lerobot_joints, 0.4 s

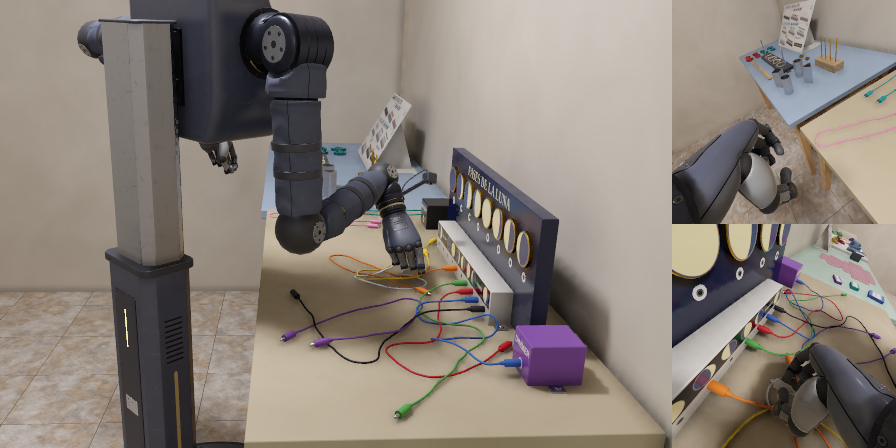R joints -4 4 -12 106 -33 -115 136, 367 -298 28, 28 -14 -95, -62 -78 -7, 1, tips 18 35 107, 19 57 108, 6 45 62, -10 43 56, -22 42 51. L joints 14 89 -68 141 -5 -62 136, 336 329 139, 22 -26 -94, -77 -64 0, 9, tips 17 -30 106, 18 -65 108, 6 -43 74, -10 -40 66, -21 -39 60. Torso joints 824. Base. Camera -742 -1139 558, 68 67 -30, 71 -70 2
{"right_j1.pos": -4.3, "right_j2.pos": 4.2, "right_j3.pos": -11.5, "right_j4.pos": 106.3, "right_j5.pos": -32.9, "right_j6.pos": -114.9, "right_j7.pos": 136.3, "right_grip.pos": 1, "right_thumb_x.pos": 17.5, "right_thumb_y.pos": 35.3, "right_thumb_z.pos": 106.7, "right_index_x.pos": 18.7, "right_index_y.pos": 56.8, "right_index_z.pos": 107.9, "right_middle_x.pos": 6.4, "right_middle_y.pos": 45.1, "right_middle_z.pos": 62.2, "right_ring_x.pos": -9.8, "right_ring_y.pos": 43.2, "right_ring_z.pos": 55.6, "right_little_x.pos": -21.9, "right_little_y.pos": 41.8, "right_little_z.pos": 50.7, "left_j1.pos": 13.7, "left_j2.pos": 89.3, "left_j3.pos": -68.0, "left_j4.pos": 141.2, "left_j5.pos": -5.0, "left_j6.pos": -62.4, "left_j7.pos": 135.8, "left_grip.pos": 10, "left_thumb_x.pos": 17.2, "left_thumb_y.pos": -29.6, "left_thumb_z.pos": 106.2, "left_index_x.pos": 17.5, "left_index_y.pos": -64.7, "left_index_z.pos": 107.6, "left_middle_x.pos": 6.3, "left_middle_y.pos": -42.9, "left_middle_z.pos": 74.0, "left_ring_x.pos": -9.7, "left_ring_y.pos": -39.9, "left_ring_z.pos": 65.8, "left_little_x.pos": -21.4, "left_little_y.pos": -38.8, "left_little_z.pos": 59.6, "t1.pos": 824.3, "forward.pos": 0.0, "left.pos": 0.0, "turn_left.pos": 0.0}

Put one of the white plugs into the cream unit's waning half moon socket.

{"right_j1.pos": -2.8, "right_j2.pos": 3.1, "right_j3.pos": -8.5, "right_j4.pos": 103.3, "right_j5.pos": -33.0, "right_j6.pos": -114.3, "right_j7.pos": 137.5, "right_grip.pos": 0, "right_thumb_x.pos": 21.4, "right_thumb_y.pos": 59.2, "right_thumb_z.pos": 88.7, "right_index_x.pos": 23.7, "right_index_y.pos": 34.4, "right_index_z.pos": 90.6, "right_middle_x.pos": 6.4, "right_middle_y.pos": 44.3, "right_middle_z.pos": 62.7, "right_ring_x.pos": -9.9, "right_ring_y.pos": 43.5, "right_ring_z.pos": 55.4, "right_little_x.pos": -21.5, "right_little_y.pos": 41.9, "right_little_z.pos": 50.7, "left_j1.pos": 13.7, "left_j2.pos": 89.4, "left_j3.pos": -68.0, "left_j4.pos": 141.4, "left_j5.pos": -5.0, "left_j6.pos": -62.3, "left_j7.pos": 135.9, "left_grip.pos": 10, "left_thumb_x.pos": 17.0, "left_thumb_y.pos": -29.5, "left_thumb_z.pos": 106.0, "left_index_x.pos": 17.4, "left_index_y.pos": -65.2, "left_index_z.pos": 107.7, "left_middle_x.pos": 6.3, "left_middle_y.pos": -43.6, "left_middle_z.pos": 73.6, "left_ring_x.pos": -9.8, "left_ring_y.pos": -39.9, "left_ring_z.pos": 65.7, "left_little_x.pos": -21.0, "left_little_y.pos": -39.3, "left_little_z.pos": 59.3, "t1.pos": 823.9, "forward.pos": 0.0, "left.pos": 0.0, "turn_left.pos": 0.0}
